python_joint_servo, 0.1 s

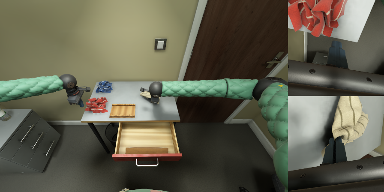R joints 73 37 -98 113 39 -74 -4, 746 -70 871, 50 0 -87, 87 0 50, 2. L joints 82 69 -105 112 78 -71 -45, 660 430 883, 0 0 -100, -100 0 0, 0. Torso joints 758. Base. Head 0 46. Camera 144 3 1517, 69 0 -72, 0 -100 0
right.servo_j([1.272, 0.652, -1.714, 1.966, 0.682, -1.292, -0.074])
right.gripper.move(0.002)
left.servo_j([1.436, 1.206, -1.825, 1.957, 1.362, -1.232, -0.777])
left.gripper.move(0.000)
torso.move(0.758)
base.move(0.000, 0.000, 0.000)
head.move(-0.001, 0.800)

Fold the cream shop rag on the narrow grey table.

right.servo_j([1.267, 0.654, -1.716, 1.970, 0.673, -1.291, -0.068])
right.gripper.move(0.004)
